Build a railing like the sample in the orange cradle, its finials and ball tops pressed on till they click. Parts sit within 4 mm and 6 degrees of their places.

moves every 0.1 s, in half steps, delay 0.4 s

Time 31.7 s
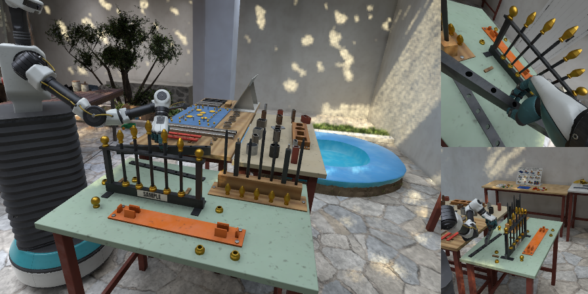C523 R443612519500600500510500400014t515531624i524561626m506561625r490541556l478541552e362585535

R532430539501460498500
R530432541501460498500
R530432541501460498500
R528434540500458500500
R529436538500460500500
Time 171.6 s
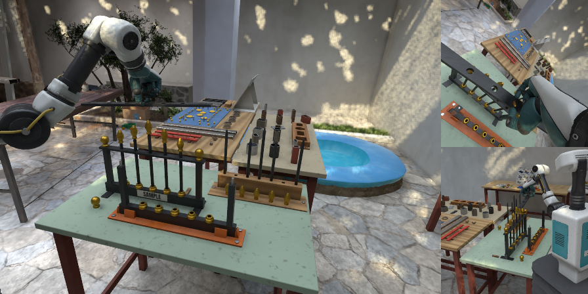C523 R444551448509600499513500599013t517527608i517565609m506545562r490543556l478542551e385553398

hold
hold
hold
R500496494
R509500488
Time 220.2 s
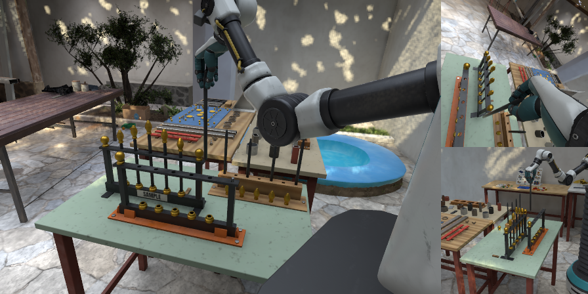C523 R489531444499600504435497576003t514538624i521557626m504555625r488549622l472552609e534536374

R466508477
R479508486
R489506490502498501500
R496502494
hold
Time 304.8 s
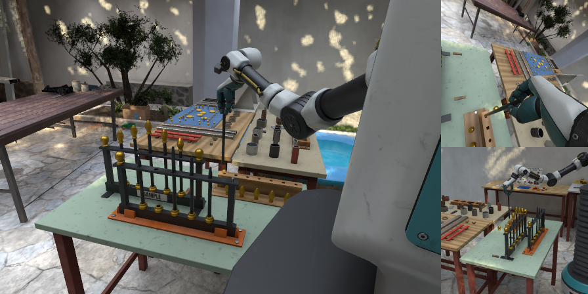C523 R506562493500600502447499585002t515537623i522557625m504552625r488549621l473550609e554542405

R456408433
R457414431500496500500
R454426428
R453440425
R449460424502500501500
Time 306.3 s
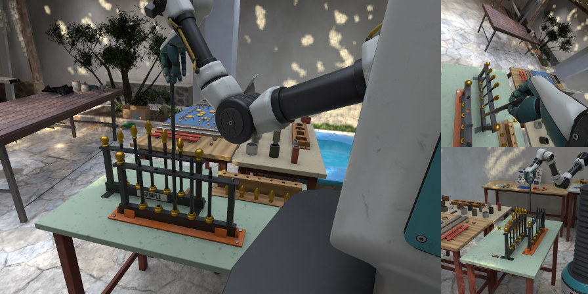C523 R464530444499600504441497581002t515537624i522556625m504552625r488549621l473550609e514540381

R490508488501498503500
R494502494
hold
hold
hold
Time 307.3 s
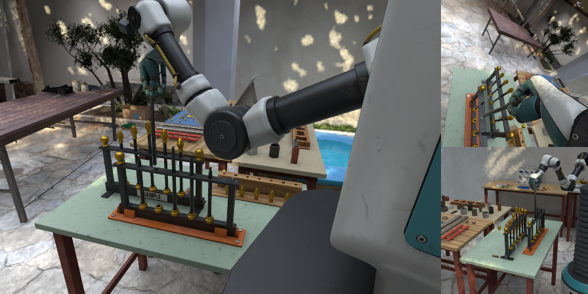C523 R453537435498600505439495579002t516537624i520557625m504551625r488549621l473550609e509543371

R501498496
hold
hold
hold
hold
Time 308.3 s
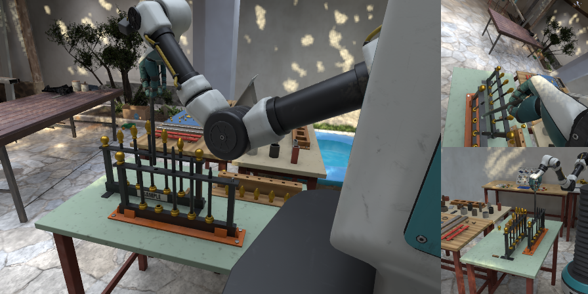C523 R453538435498600505439495579002t516537624i520557625m504551625r488549621l473550609e509543371

R503504497
R503502497
R502502494
R502502494
R501506496
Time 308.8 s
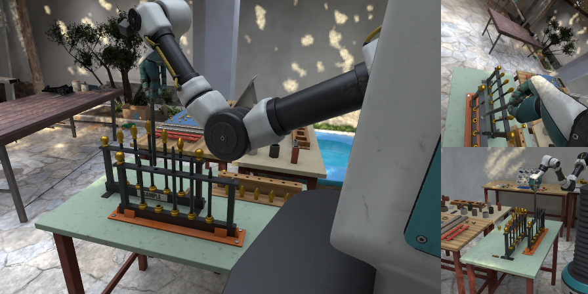C523 R453539435498600505439495579002t516537624i520557625m504551625r488549621l473550609e510544371

R501506496
R501508496
R501504496
hold
hold
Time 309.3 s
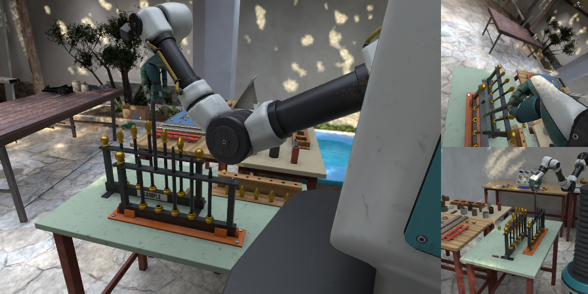C523 R454541435498600505439495579002t516537624i520557625m504551625r488549621l473550609e511546370

R501500496
R501510496
R499522497
R499534497t500510497i500489496m500499499
R499550496501500498500
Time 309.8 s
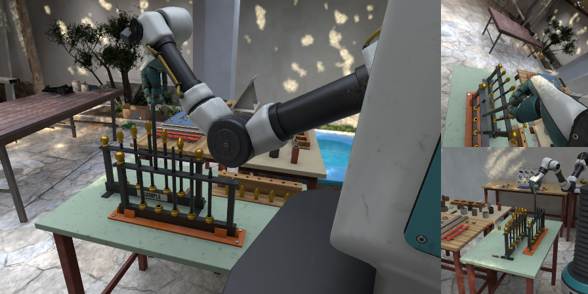C523 R454543435498600505439495579002t516537624i520557625m504551625r488549621l473550609e511547370

R501562496
R499570496
R501570498
R499564497503500499500
R501558496
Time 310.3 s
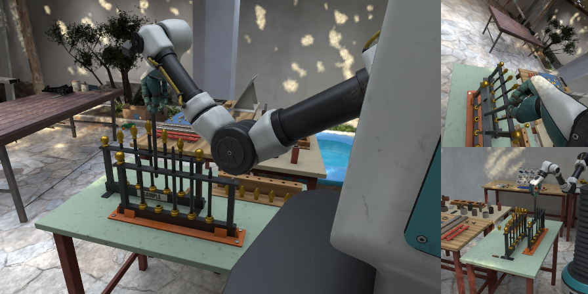C523 R453550435498600505439495579002t515537624i521556625m504551625r488549621l473550609e513551368

R499542496
R501532496
R501518498
R501512498t502511497i499491497
R501502498500500500500
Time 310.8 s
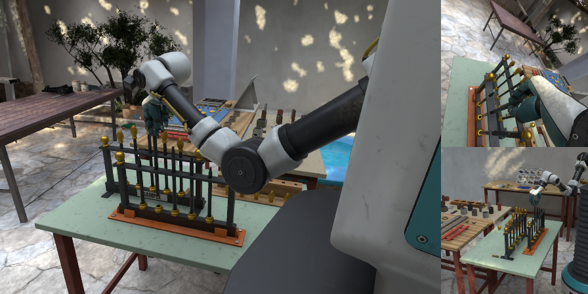C523 R453568435500600506438495579002t515536624i521556625m504552625r488549621l473550609e519558364

hold
hold
hold
hold
hold
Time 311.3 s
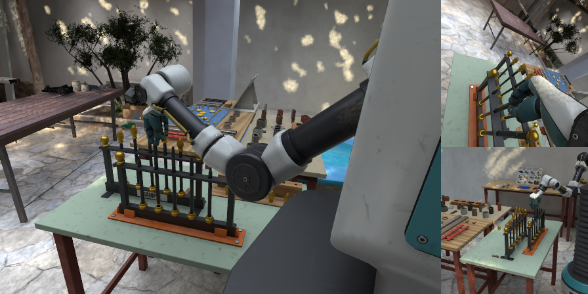C523 R453574435500600506439495579002t515537624i522556626m504552625r488549621l473550609e520561363

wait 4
R499496496t503510497i499489496
R499498496
R501500496502500501500
R501500496
R501500496502500501500
R501500496502500501500
R501502496
R501504496
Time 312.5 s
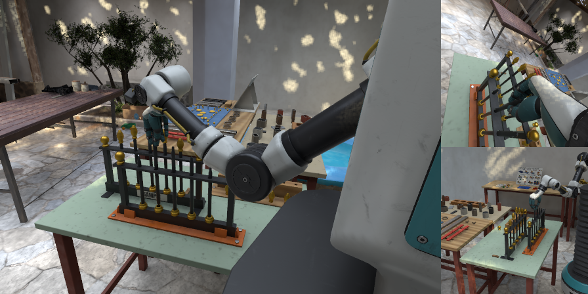C523 R453575435500600506439495579002t516537624i522556626m504552625r488549621l473550609e521561363

R501508496
R501508496
R501508496
R501506498
R501508498501500503500
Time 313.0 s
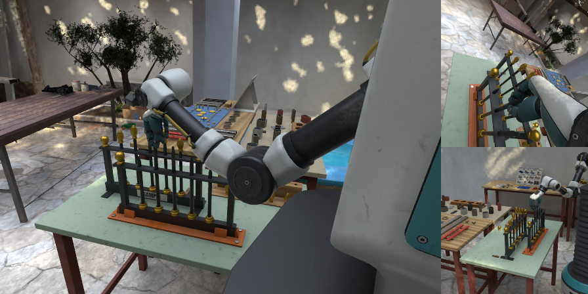C523 R453576435499600507439494579002t516537624i522556626m504552625r488549621l473550609e521562362

R501506498m500499500
R501508496
R499508496
R499508496
R499506496
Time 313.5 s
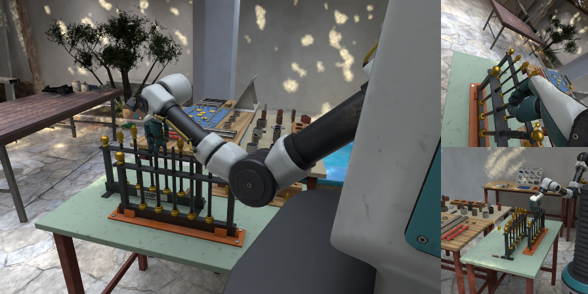C523 R453579435499600507439494579002t516537624i522556626m504552625r488549621l473550609e522563362

R501506498
R501508498501500498500
R501508498
R499506496
R499506496
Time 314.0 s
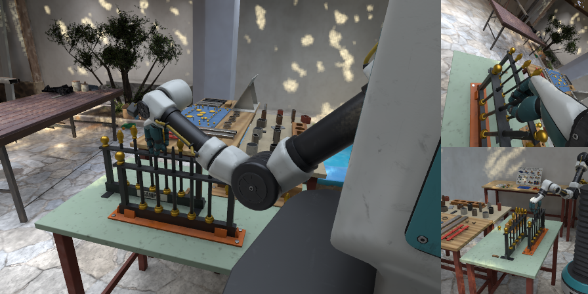C523 R453583435498600507439493579002t516537624i522556626m504552626r488549621l473550609e523564361

R499506496
R501508496
R501508496
R501508498
R501506498
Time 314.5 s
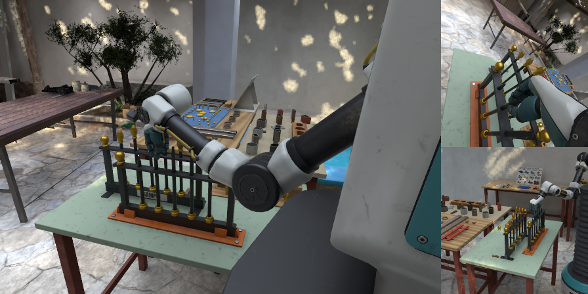C523 R453586435499600507439494579002t516537624i522556626m504552626r488549621l473550609e524564360

R501508498t504510496
R499508496
R499506496
R499500496
hold
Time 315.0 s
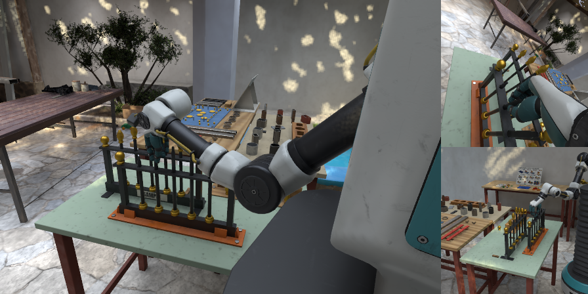C523 R453589435499600507439494579002t516537624i522556626m504552626r488549621l473550609e525565360

R501496498
hold
Rt501510497
hold
R501498496t501507498i499493497
Rt501502499i500498499
R503496497501500498500t500499500i500501500m500501500r500501500l500501500
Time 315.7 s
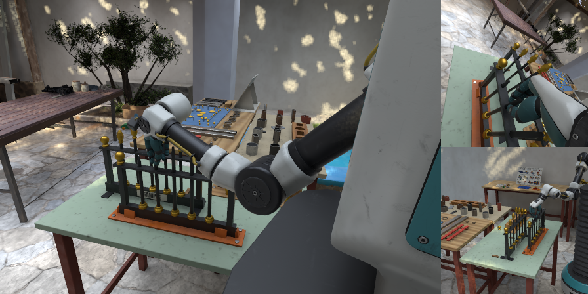C523 R453591435499600507439494579002t517537624i522556626m504552626r488549621l473550609e525566360

Rt500497500i500503500m500504500r500504500l500504500
R501490498t500495500i500506500m500507500r500507500l499507500
R499476497t500484500i500515499m500519499r500523502l499517501
R499460497t499488500i499513499r500519501
R501454498t499493501i499508500m500511500r500514500l500511500
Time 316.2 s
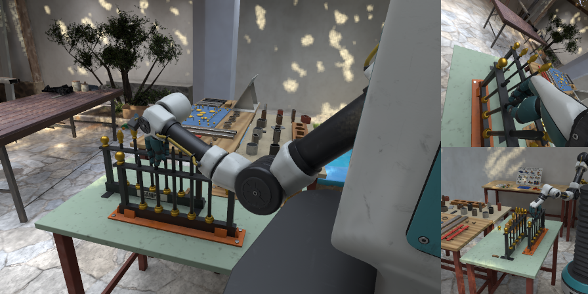C523 R453591435500600507439494579004t517536624i522557626m504552626r488549621l473551609e525566360

R501458496i499501500l501508499
R501470496t499501500
hold
hold
hold
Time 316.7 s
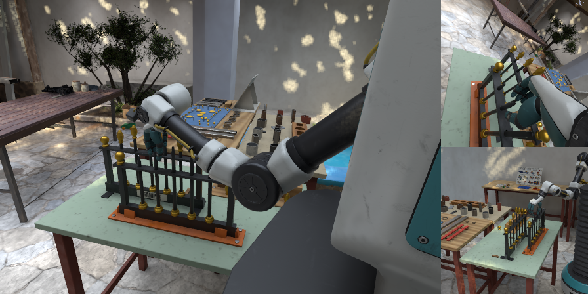C523 R453584435500600508439494579034t516522624i521572625m504571625r487570622l472568610e523564361

hold
Rt500498501i500502501
Rt500490502i501511502m500506501r500494497l500498500
Rt500478502i502524502m501518502r501480484l503484495
Rt500470499i502527500m502529501r502470464l506471480
Rt500474497i502524497m502529499r502477455l506468458
Rr501489464l501482460
Rr501498479l502495474
hold
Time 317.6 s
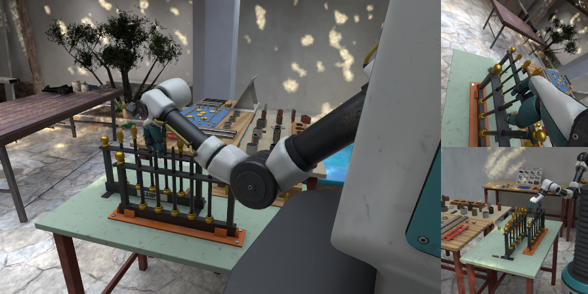C523 R453582435500600507439494579051t515514626i522582628m504577627r488563617l473569608e523563361

Rt500501500i500499500m500500499r500500496l501501495
R501484498t500511501i500488501m500489500
R500462500t500515501m500488500
R504442506501496503500t500514500m500488500
R510434514499494502500t500512500i500493499m500488500
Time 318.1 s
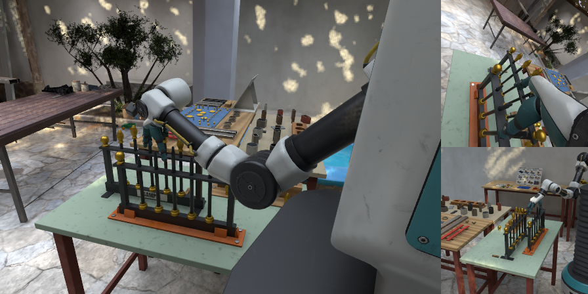C523 R453582435500600508439494579096t515488623i524605625m506606626r490540568l479538563e523563361

R525442524t500513500i500490500m500488500
R541454534t500507500i500490500m500488500
R564474540497502501500t500505500i500496500m500495500
R585490546497506501500t500503500i500496500m500496500
R599508549497506501500t500501500i500499500m500499500
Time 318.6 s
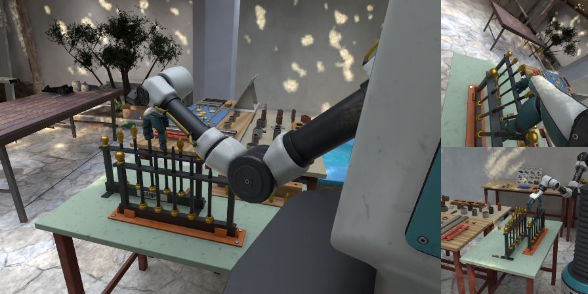C523 R454573436499600508437493577071t515505624i524591626m506591625r490540566l479539560e521561364

R600522547498504499500t500506500i500497500m500496500r500501498l500500498
R598534546498502499500t500501500i500499500m500499500r500501500l501500500
R592544544498500499500t500506499i500496499m500496499r500500499l500500499
R591552542498496499500t500498500i500498500m500501500r500500501l500500501
R589560541i500499500
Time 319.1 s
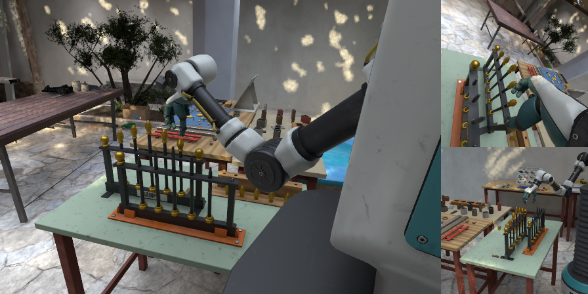C523 R471568447498600506439494579052t515514624i524581626m506580625r490540566l479539560e533563376

R586566540497494501500
R582568538497494501500
R580572538498494499500
R574578536500494500500
R571584534500492500500
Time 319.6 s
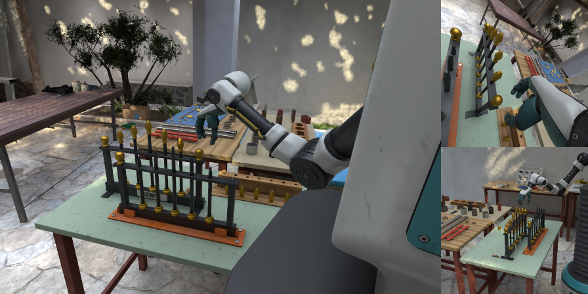C523 R495581459499600504438496578047t515516624i524578626m506578625r490540566l478539559e562566386

R567588533500492500500
R561588531500494500500
R556594529498494499500
R543590522498494499500
R531582515501496498500
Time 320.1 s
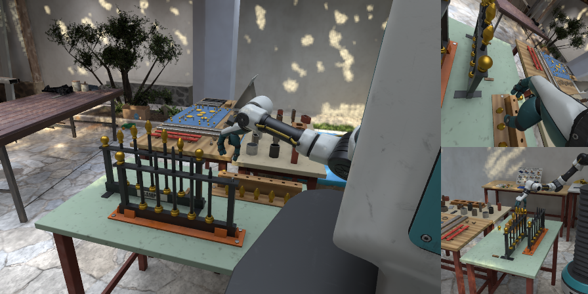C523 R514600469499600502433497574049t515515624i524579626m506579625r490540566l478539560e584563390

R519562507501498498500
R508544501
R503524499
R501514498
R500504500501500498500
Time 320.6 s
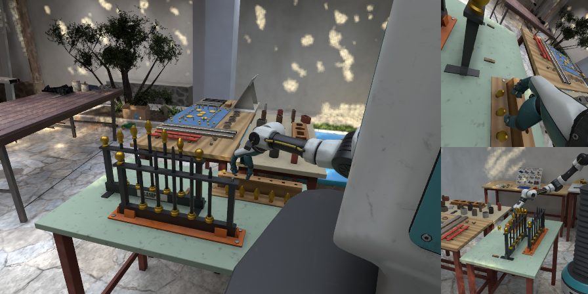C523 R527624476499600501429499571049t515515624i524579626m506579625r490540566l478539560e584563390

hold
hold
hold
hold
R501506496t500505500i500495500m500495500
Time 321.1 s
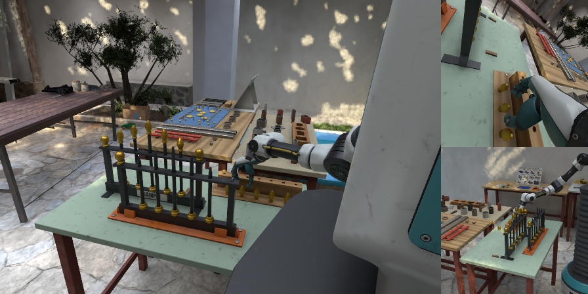C523 R528631476500600501429500571049t515515624i524579626m506579625r490540566l478539560e580563389

R501518496500498500500
R499528496i500495500m500495500
R499530497t500504500i500494500m500495500
R499526497t500504500i500494500m500495500
R501518498i500494500m500495500
Rt500504500i500494500m500495500
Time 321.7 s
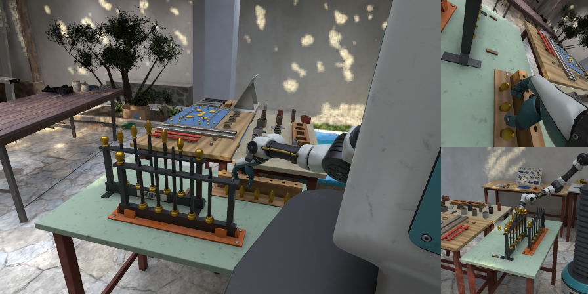C523 R529633476500600500429500570042t515518624i524575626m506576625r490540566l478539560e578564389

Rt500504500i500494500m500495500
Rt500504500i500494500m500495500
Rt500504500i500494500m500495500
Rt500504500i500494500m500495500
Rt499500500i500499500m500495500
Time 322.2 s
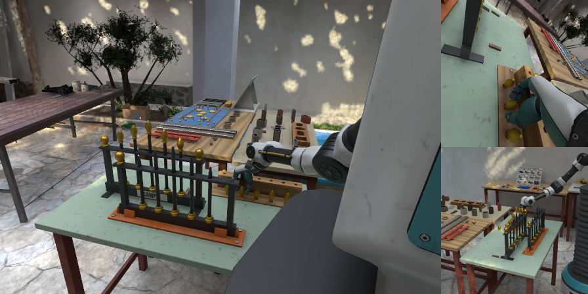C523 R528640476500600500428500570030t515523624i524567626m506568625r490540566l478539560e573564390

Rt500501500i500497499m500499500
Rt501513497i499493498m500495498r500500499l501500499
Rt502524493i498488496m500492496r500500497l501500497
R501486496m500491495
R499466496t502523493i497488496m500489495r500500497
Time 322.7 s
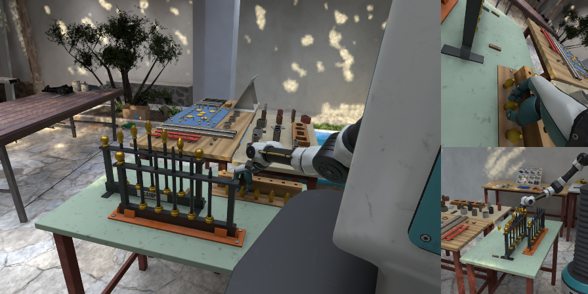C523 R528640476500600500428500570020t515526625i524560626m506562626r490540566l478539560e574564390

R499442497r500500497l501500498
R499426497l501500498
R494412494499498502500r500500497l501500498
R483400488499496502500t503523492i498488495r500500497l500500498
R468396482500492500500t503526491i498486495m499488495l500500498
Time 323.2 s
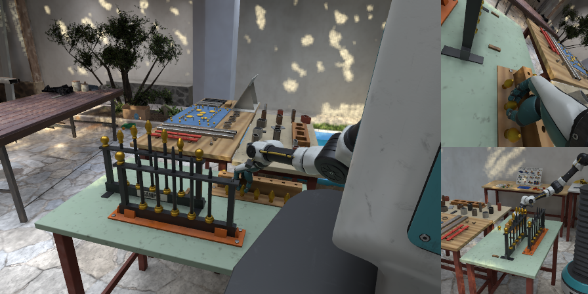C523 R528637476500600500429500570017t515528624i524559626m506561625r490540563l479539557e576564389

R451396476498488499500t503529489i498485494m499487494r500501497l500500498
R439402474498486499500t504531488i497484494m499486494l500501498
R432404475500486500500m499486493
R430404477500490500500i496485494m499485493r500501499l500501499
R431404479r500501499l500501499
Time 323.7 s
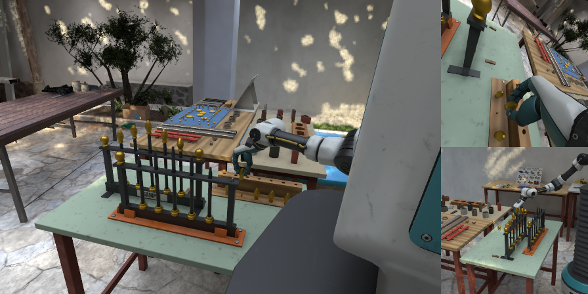C523 R525616475500600501427499568016t515528625i524558626m506561625r490540559l479540554e587561391

R430406477
R429408474
R425416466500502500500t503527490i497486494m500487494r499501499
R421424461t503522493i497489496m500490496
R414434450500504500500r500502499
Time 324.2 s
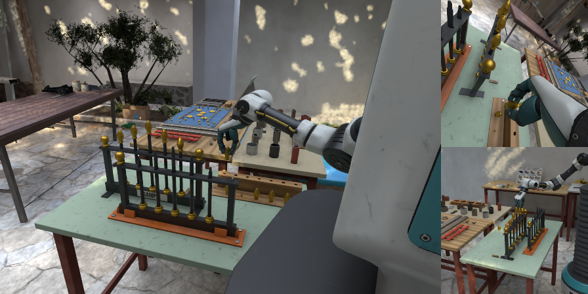C523 R509592469500600500421500561015t515529624i524558626m505561625r490541557l478541552e579559394

R412444444
R410458437r500501500
R409468435
R408480430501498498500t502523492i498488495
R408488430
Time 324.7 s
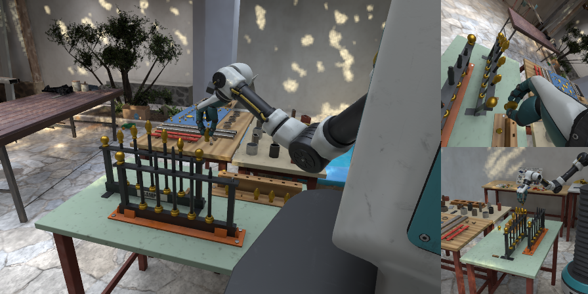C523 R490573461500600500422500562016t515529624i524558626m505561625r490542556l478541551e557559393

R416498433500496500500t502524491i498487495m500489495
R426504441t502525491
R444508454500496500500m500488495
R463510467t502525491
R482508481502498501500
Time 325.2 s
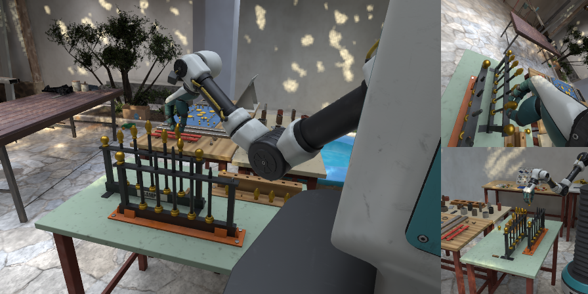C523 R466567445501600500422500562016t515529624i524558626m505561625r490543556l478541551e531558380

R490504488
R496502494
hold
Rt502522493i497489496m501490495
R501496496
